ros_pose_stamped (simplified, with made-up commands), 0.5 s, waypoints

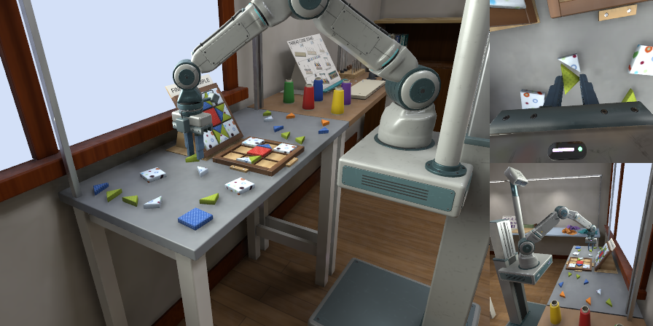R 520 404 909, 0 0 -100, -100 1 0, 27. Base. Camera -170 1061 1300, 56 -72 -41, -80 -60 -4
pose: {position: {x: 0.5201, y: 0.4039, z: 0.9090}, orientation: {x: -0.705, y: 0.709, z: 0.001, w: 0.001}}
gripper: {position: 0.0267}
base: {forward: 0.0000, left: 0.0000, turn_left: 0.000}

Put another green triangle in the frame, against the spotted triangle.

pose: {position: {x: 0.4632, y: 0.2807, z: 0.9050}, orientation: {x: -0.724, y: 0.690, z: 0.004, w: -0.001}}
gripper: {position: 0.0169}
